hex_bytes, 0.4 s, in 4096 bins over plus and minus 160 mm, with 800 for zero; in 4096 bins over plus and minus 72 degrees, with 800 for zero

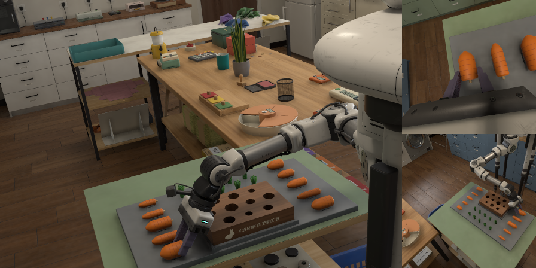R -143 741 1003, -51 84 -19, -35 0 94, 37. Base. Camera 784, -5 39 92, 99 12 0

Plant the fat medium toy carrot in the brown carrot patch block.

87980C74F800800800B96800800800
